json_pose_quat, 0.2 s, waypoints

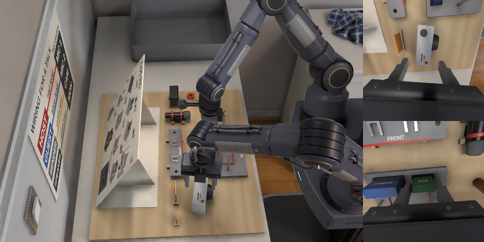R 459 -121 66, 0 0 -100, -1 -100 0, 52. L 504 124 137, 0 0 -100, -98 17 0, 66. Base. Camera 596 826 1263, -3 -64 -77, -100 5 0
{"right": {"position": [0.459, -0.121, 0.066], "rotation": [0.000, -1.000, 0.003, 0.002], "gripper": 0.052}, "left": {"position": [0.504, 0.124, 0.137], "rotation": [0.001, -0.643, 0.766, -0.001], "gripper": 0.066}, "base": [0.000, 0.000, 0.000]}

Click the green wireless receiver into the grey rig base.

{"right": {"position": [0.458, -0.121, 0.066], "gripper": 0.057}, "left": {"rotation": [0.001, -0.642, 0.767, 0.000]}}
